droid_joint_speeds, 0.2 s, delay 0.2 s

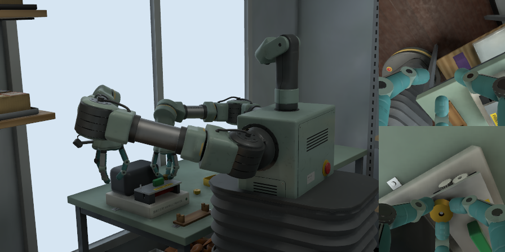R joints 87 26 -83 86 -133 115 88, 560 -120 103, 3 1 -100, -40 92 -1, 22, tips 0 -19 146, 16 10 145, -16 10 146. L joints 111 40 -103 97 -109 108 15, 510 216 196, 0 0 -100, 99 -11 0, 36, tips 0 26 147, 22 -13 146, -22 -13 147. Torso joints 306. Base. Camera -576 1279 658, 58 -79 -20, -81 -59 -3

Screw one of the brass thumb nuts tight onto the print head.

[0.00, 0.00, 0.00, 0.00, 0.00, 0.00, 0.00, 0.95, 0.000, 0.000, 0.000, 0.000, 0.000, 0.000, -0.002, 0.006, 0.005, 0.00, 0.00, 0.00, 0.00, 0.00, 0.00, 0.00, 0.75, 0.000, 0.000, 0.000, 0.000, 0.000, 0.000, 0.000, 0.000, 0.000, 0.000, 0.000, 0.000, 0.00]
